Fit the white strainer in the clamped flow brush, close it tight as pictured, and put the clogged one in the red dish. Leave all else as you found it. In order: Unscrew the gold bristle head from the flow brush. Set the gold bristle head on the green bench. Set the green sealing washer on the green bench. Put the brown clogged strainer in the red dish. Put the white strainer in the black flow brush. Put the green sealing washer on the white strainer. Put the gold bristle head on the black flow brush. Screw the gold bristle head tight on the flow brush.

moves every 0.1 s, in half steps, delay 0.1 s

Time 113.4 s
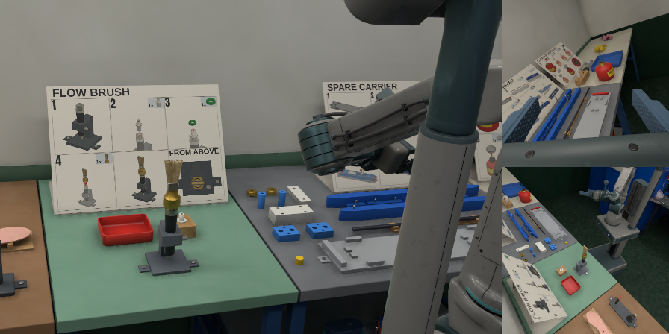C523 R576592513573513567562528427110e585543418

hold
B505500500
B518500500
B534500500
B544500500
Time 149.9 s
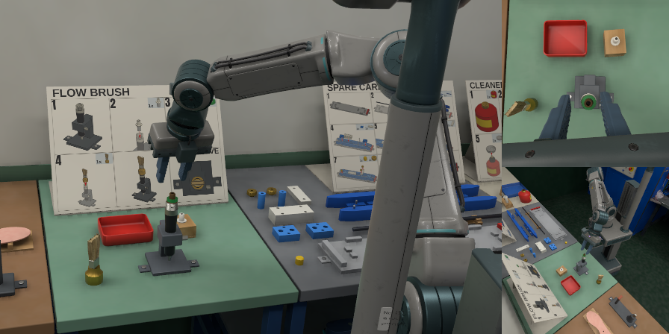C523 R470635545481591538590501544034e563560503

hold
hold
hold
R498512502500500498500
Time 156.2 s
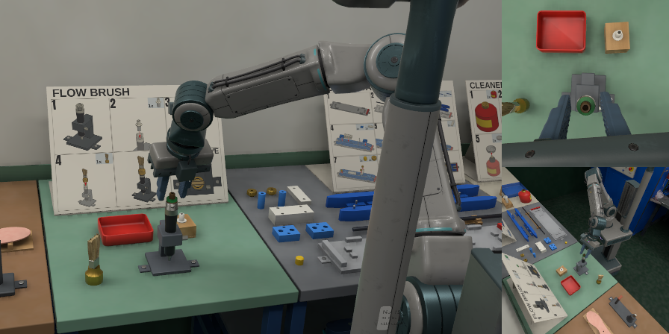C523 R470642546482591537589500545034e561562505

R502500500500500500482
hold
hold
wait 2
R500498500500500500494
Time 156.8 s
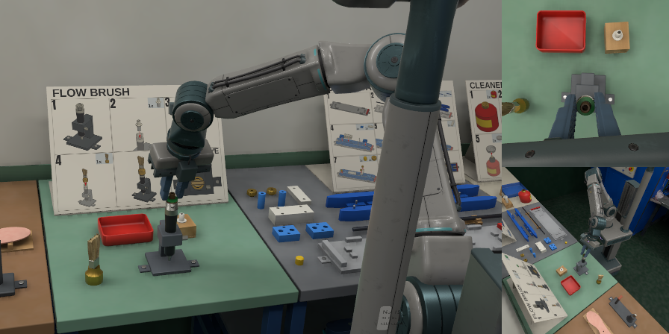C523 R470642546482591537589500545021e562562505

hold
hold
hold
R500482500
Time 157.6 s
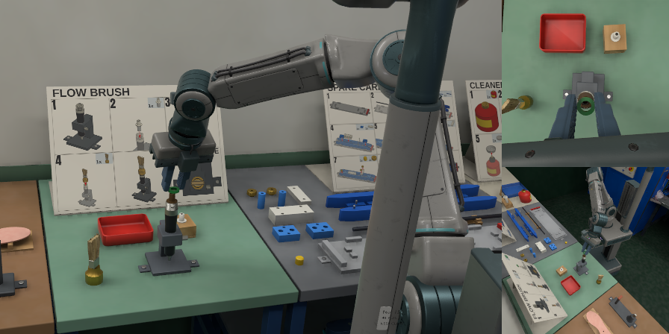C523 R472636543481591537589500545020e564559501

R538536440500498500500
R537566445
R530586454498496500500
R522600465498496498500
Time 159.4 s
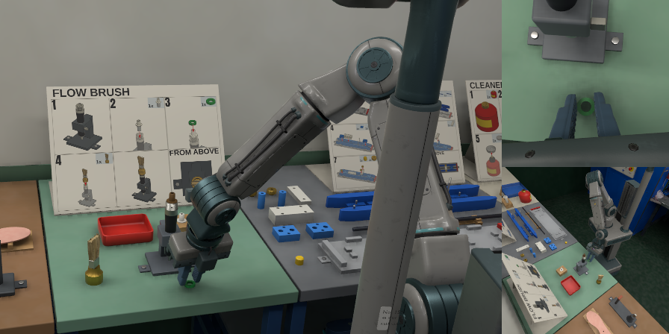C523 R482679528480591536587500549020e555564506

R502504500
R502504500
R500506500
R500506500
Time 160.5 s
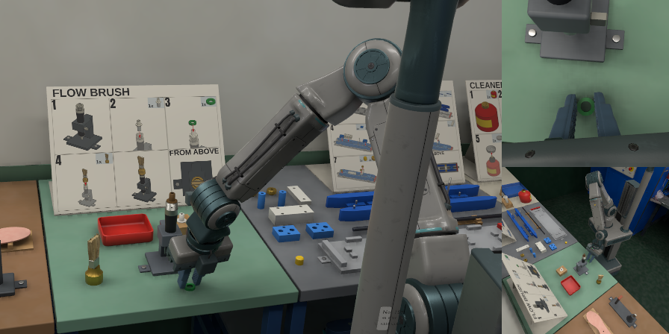C523 R482680528480591536587500549020e555565506

hold
hold
hold
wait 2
R500476500502498502500
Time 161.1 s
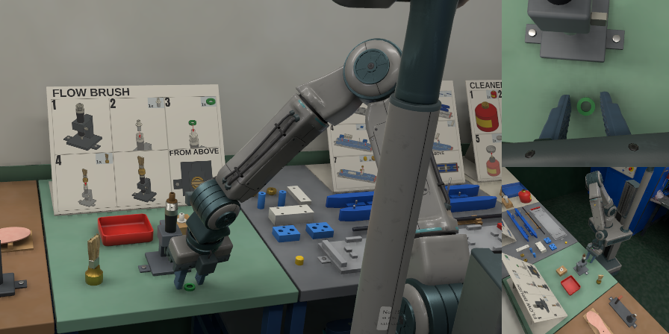C523 R482680528480591536587500549034e555565506

R500450502
R497424505
R492408512500500502500
R487398521502500502500
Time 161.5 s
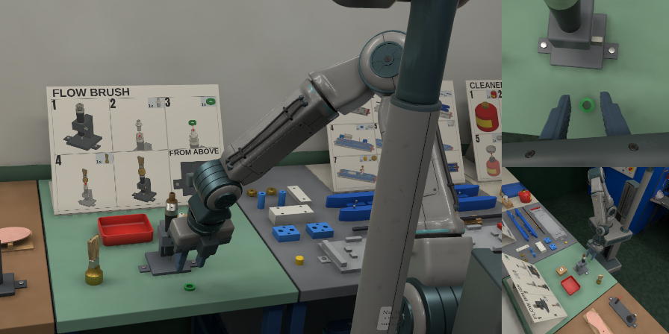C523 R481668528479591537587500550034e559560501

R485396527502500502500
R478398536502500502500
R471404544502500502500
R468420548
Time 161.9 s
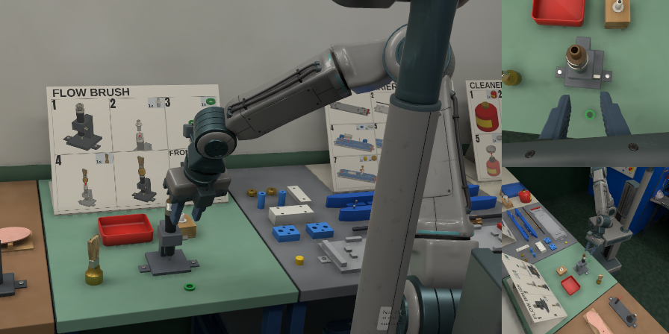C523 R477646535478590539587500550034e566555495

R467442551502500502500e495518529
R473472543
R481498530
R490506514
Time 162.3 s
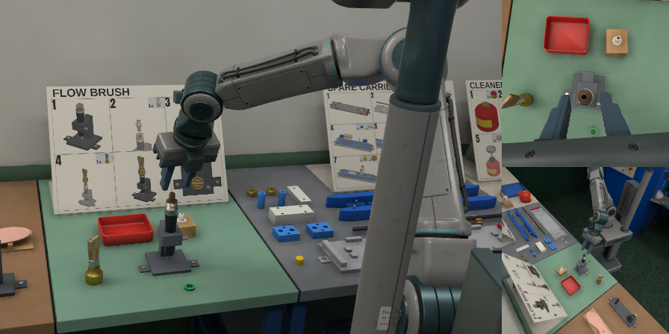C523 R471636544478589539587500550034e566558500

hold
hold
hold
R500514500500502500500
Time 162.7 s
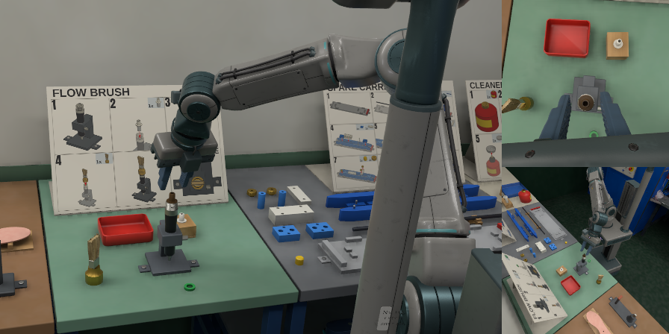C523 R470636545477589540587500550034e565559501

R500524500
R498526498500502500500
R500522498
R500512500
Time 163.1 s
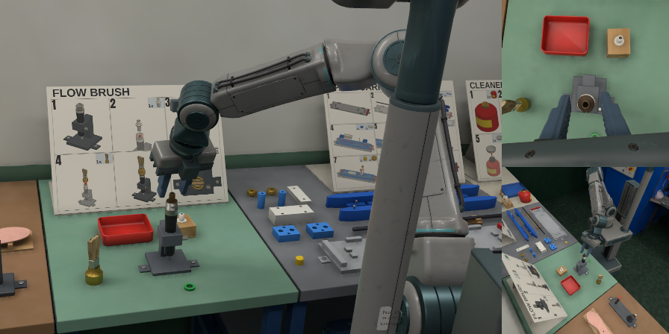C523 R470641545478589540588500548034e563560502

hold
R500500500
R502500500500500500473
hold
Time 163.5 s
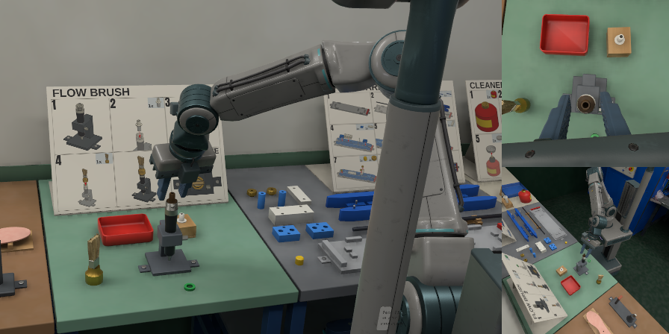C523 R470642545478589540588500548034e563560503

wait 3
R500500500500500500496
hold
hold
R500482500
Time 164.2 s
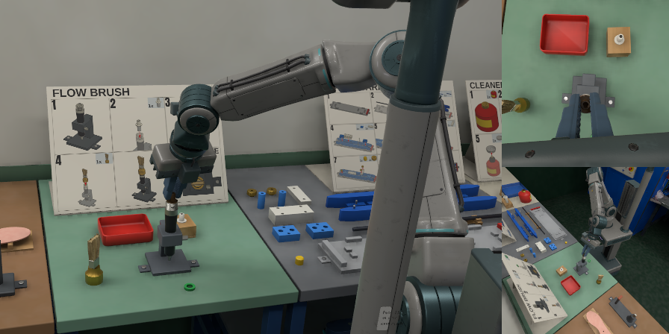C523 R470642545478589540588500548010e563560502

R500464500
R498454502
R494458509
R476472527
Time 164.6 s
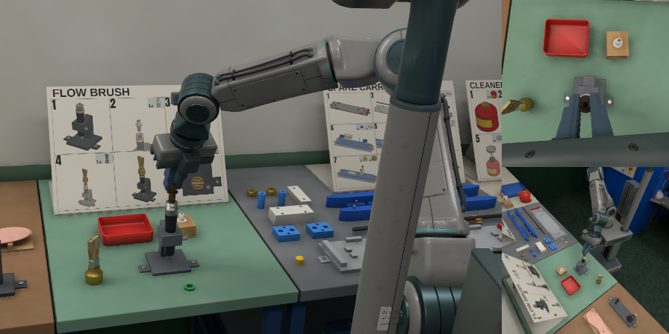C523 R470636545478589540588500548010e564559501

R457492544
R442516561
R435532569
R436546571502500500500
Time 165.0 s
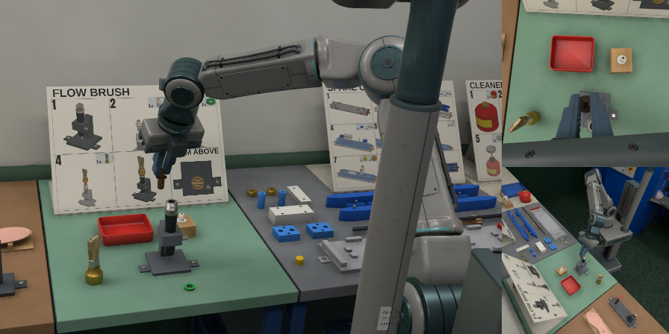C523 R462633554478589540588500548010e557565508

R439560568
R444572561
R450580552
R462586539e457568530
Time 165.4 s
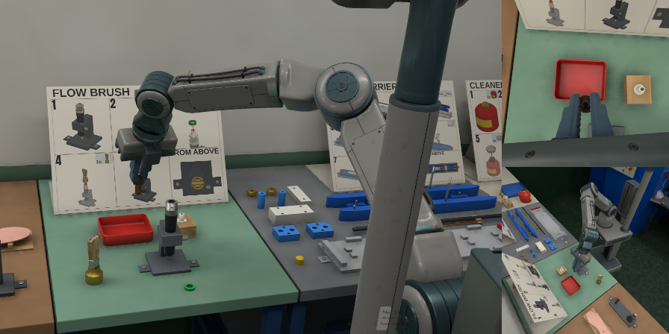C523 R449645569479589540588500548010e543580517

R473586529e468560526
R485572517e479542516
R495554507e490526510
R500528500
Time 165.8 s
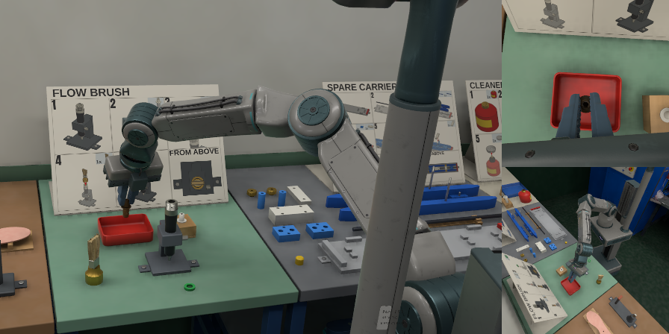C523 R442662575478589540588500548010e535593522

hold
hold
hold
R500500500
R500504500
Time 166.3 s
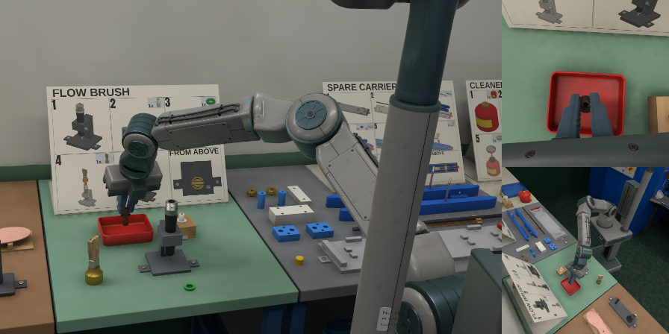C523 R442666575478589540588500548010e535594523

R500510500
R500512500
R500512500
R500510500
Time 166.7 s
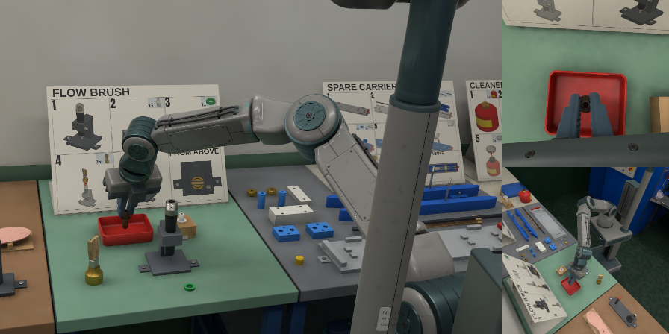C523 R442668576478589540588500548010e535595523

R500510500
R500510500
R500512498
R502512498
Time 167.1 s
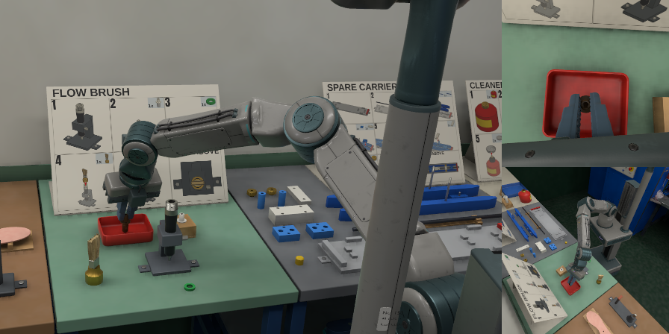C523 R442670576478589540588500548010e535596524

R502510500
R500500500
hold
R500500500
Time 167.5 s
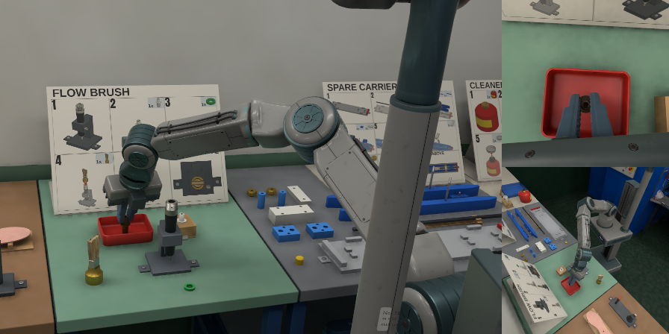C523 R442671575478589540588500548010e534596524

hold
hold
hold
R500500502500500500523
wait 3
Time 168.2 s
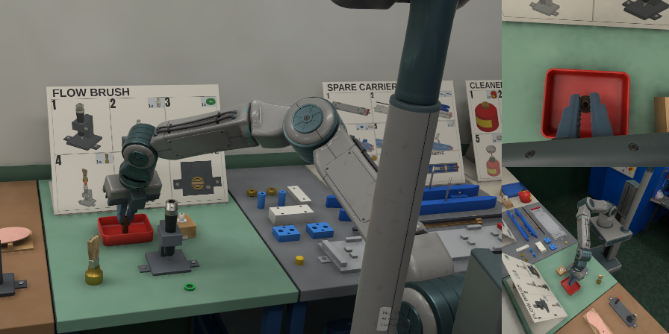C523 R442671576478589540588500548010e534596524

hold
hold
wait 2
R504480499500502500500
R511462502500504500500
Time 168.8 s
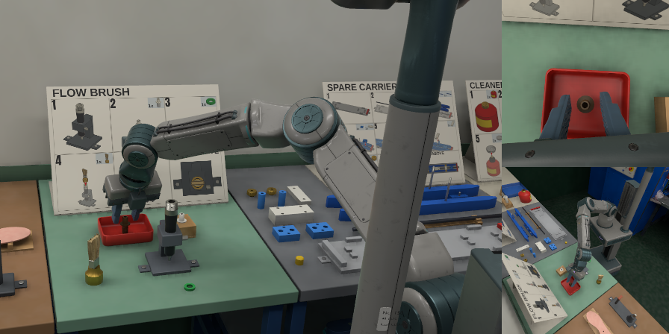C523 R442671576478589540588500548033e534596524

R536454508500510500500
R562460515500516500500
R583468521500522500500
R594480524498526498500
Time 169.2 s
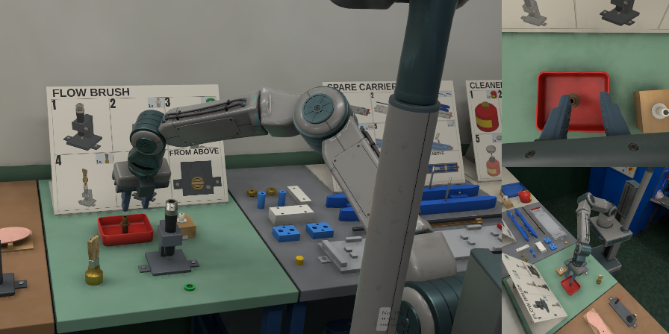C523 R449663577481589542591500542033e540590522

R593498522498526498500
R585512519498522500500e547478502
R561524513500514500500e534492506
R534528508
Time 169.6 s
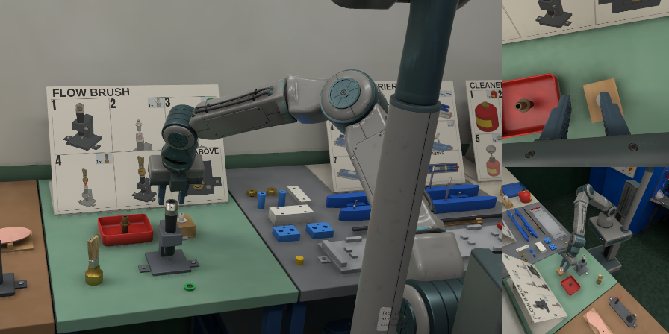C523 R469662582488589544597500525033e550582522

R513520502
hold
hold
R500500500
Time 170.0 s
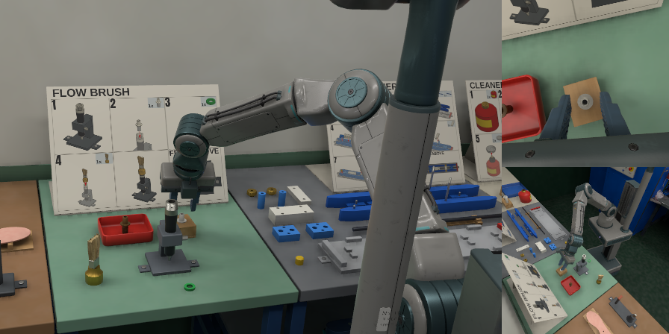C523 R473666583490589544597500523033e553582522

R500502500
R498512502
R498522502
R498526502
R498520500
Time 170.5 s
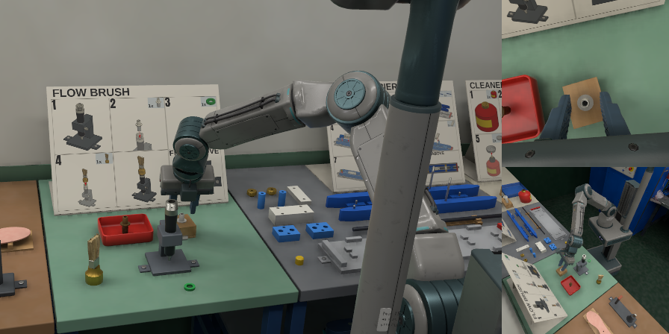C523 R473669583490589544597500523033e552583523

R500510498
R500504500
R500500500500502500500
R500500500498502500474
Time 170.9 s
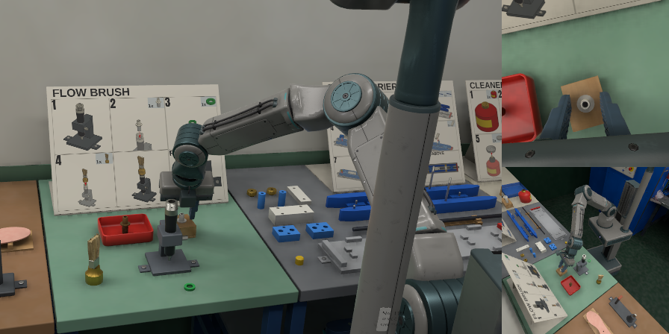C523 R473671583490589544597500523033e551584524

hold
hold
hold
hold
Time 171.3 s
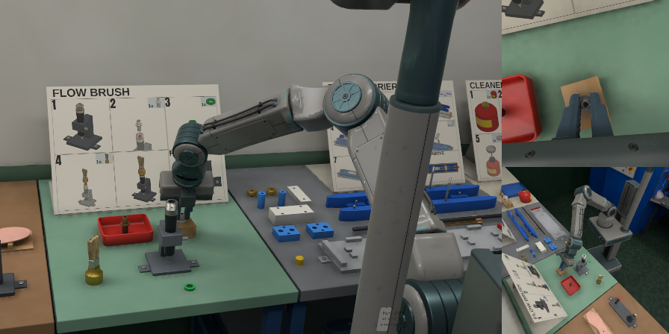C523 R473671583490590543598500522011e551585524

R500500500500500500496
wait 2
R500482500
R500462500
R500450500500498500500
R500446498
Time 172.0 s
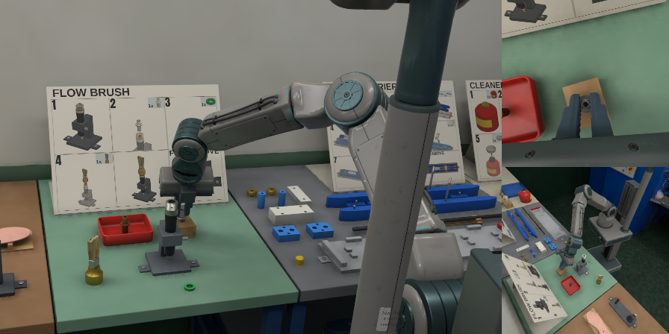C523 R473668583490590543598500522010e552583523

R501432492500496500500
R498418480500492500500
R499410464500490500500
R499412447500488500500
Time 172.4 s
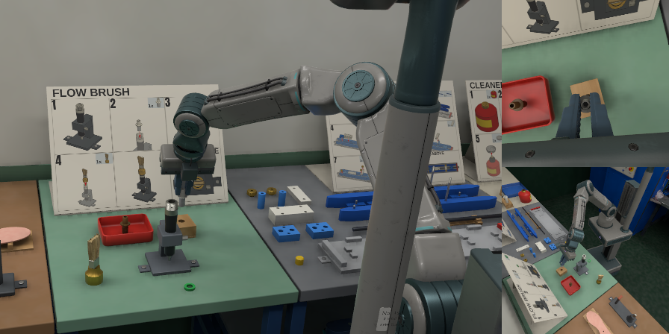C523 R473653581488589543597500525010e555577519

R498420431500486500500e527452460
R498430421500486500500e527454459
R498444413500486498500
R497454407498486498500
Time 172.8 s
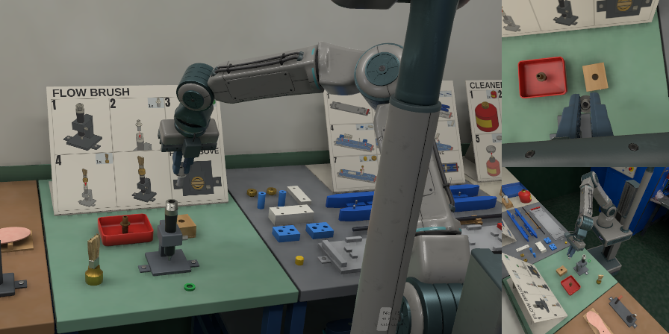C523 R472636567484589542594500535010e561566510

R497472405498488500500
R498492411498492500500
R500514435500496500500
R499526462500498500500
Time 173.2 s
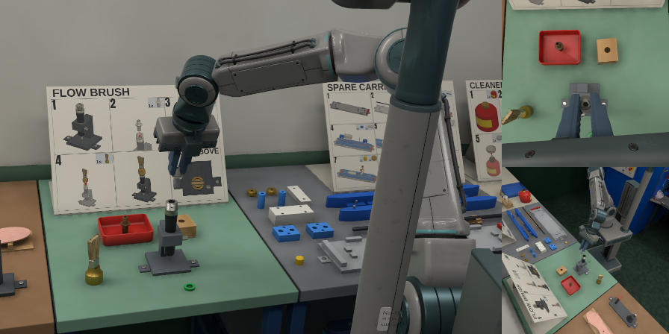C523 R472630547481589541590500543010e564558499

R499520484
R499508496
hold
hold
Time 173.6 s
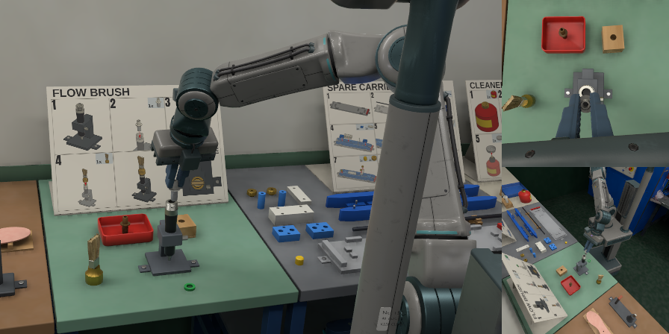C523 R472634542481589540590500544010e564557497

R500500502
R499500504
R497502509
R496504511
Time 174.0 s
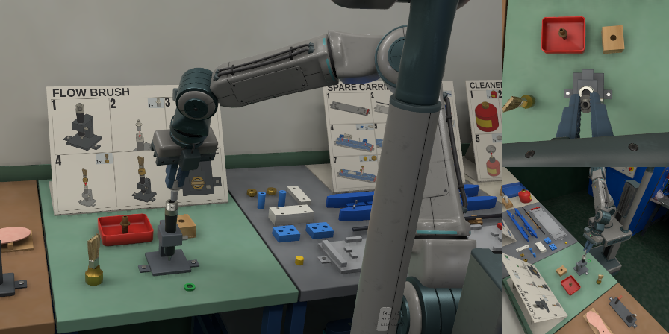C523 R471634542481589540590500544010e564557497

R496504511
R496502509
R495502507
R497504505
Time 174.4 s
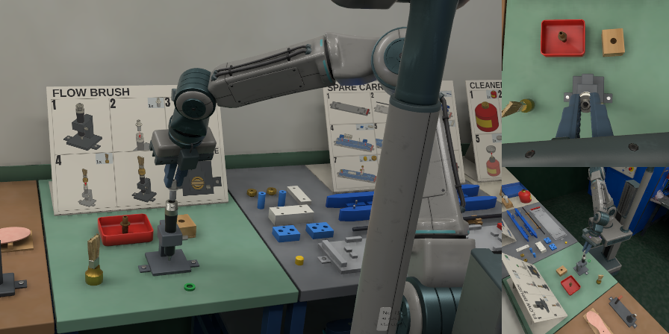C523 R470635545481589540590500543010e563558499

R500506502
R502506500
R502506500
R500506500
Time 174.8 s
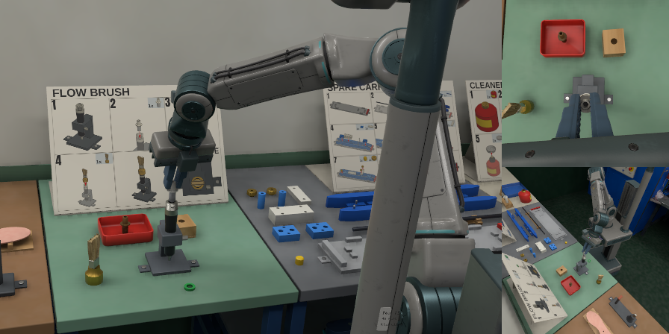C523 R470636545481589540590500544010e562559500

R500506500
R500508500
R500510500
R500510500
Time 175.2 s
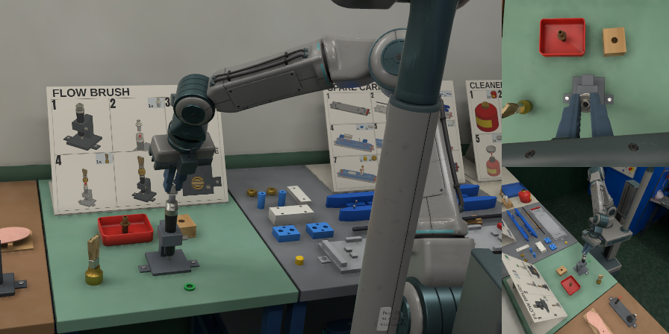C523 R470638545481589540590500544010e562559500

R500510500
R500512500
R500512500
R502508500
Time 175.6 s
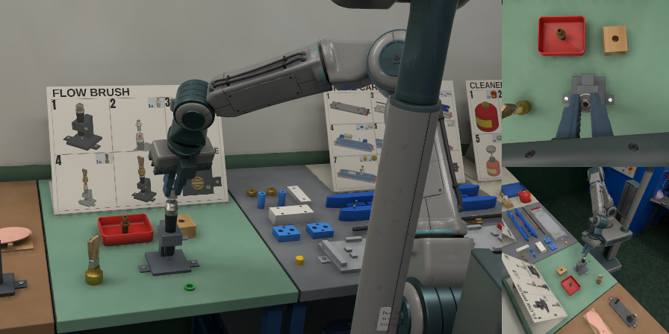C523 R470641545481589540590500543010e561560501

R502506498
R500506500
R500506500
R500506500
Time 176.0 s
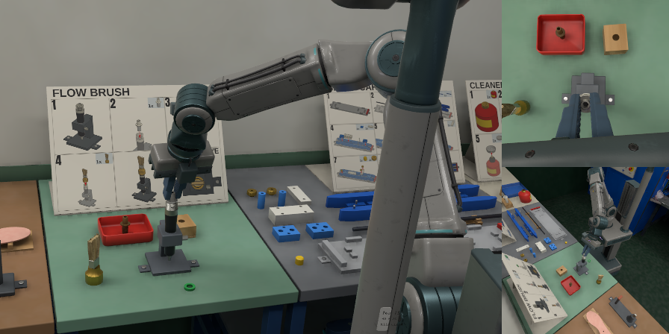C523 R470642545481589540590500544010e561560501

R500506500
R500506500
R500500500
hold
hold
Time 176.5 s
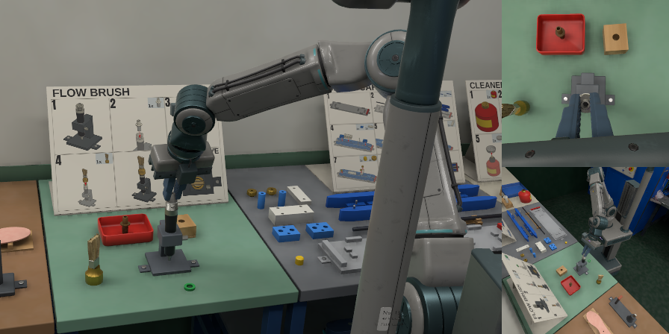C523 R470642545481589540590500544010e561560501

hold
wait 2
R500500500500500500523
hold
hold
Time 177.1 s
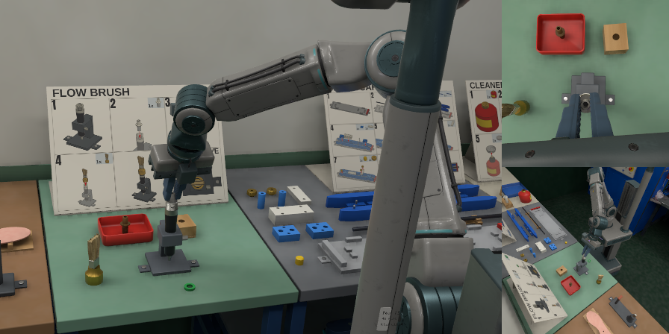C523 R470642545481589540590500544025e561560501

hold
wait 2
R503488495
R508480490500498500500
R518494474
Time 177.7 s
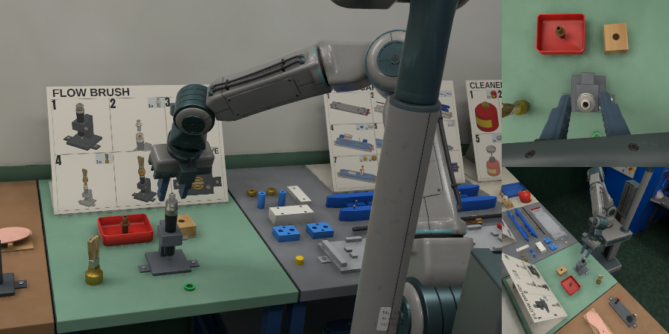C523 R470641544481589540590500544033e562559500

R527518460
R533544449498498498500
R535564447498496498500
R532582453498496498500
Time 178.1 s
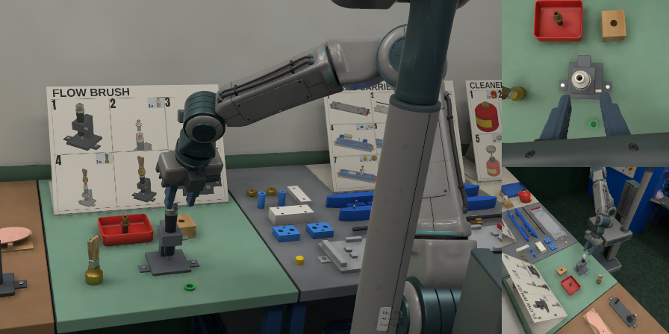C523 R475645537481590540589500545033e564556496

R525590461498496498500
R517592472498496498500
R511586484498498498500
R506570491
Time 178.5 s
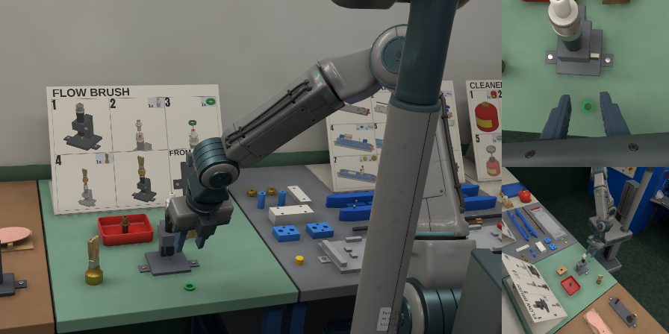C523 R481664529480590538588499548033e561557496

R503550495e481522528
R502526498e491514518
hold
hold
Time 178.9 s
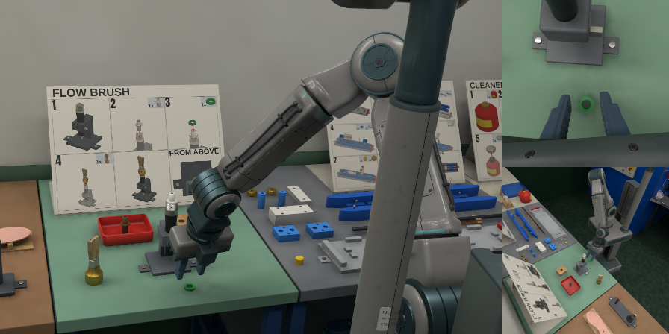C523 R482675528481591537588499548033e556561501

hold
hold
R500500500
R500506500
R502518500
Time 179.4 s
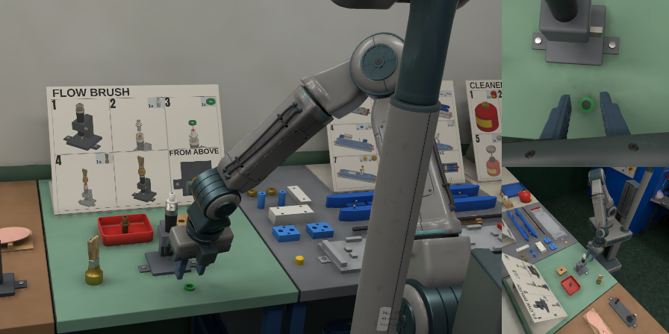C523 R482675528481591537588499548033e556561501

R502526500500498500500
R500526500
R500518498
hold
